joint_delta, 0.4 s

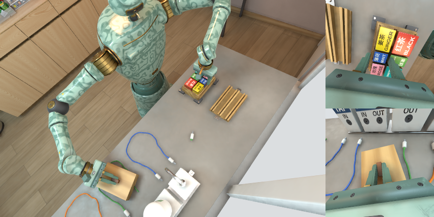R joints 136 103 -126 81 -69 57 -75, 488 -622 63, 72 26 -64, 35 -94 1, 13. L joints 125 21 -112 101 -98 86 -41, 504 65 84, 0 -1 -100, -100 0 0, 52. Torso joints 196. Base. Camera 792 -409 870, -40 23 -89, 74 65 -17

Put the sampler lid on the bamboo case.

R463516598588425547568494 L502650538601522452482501 B500500500
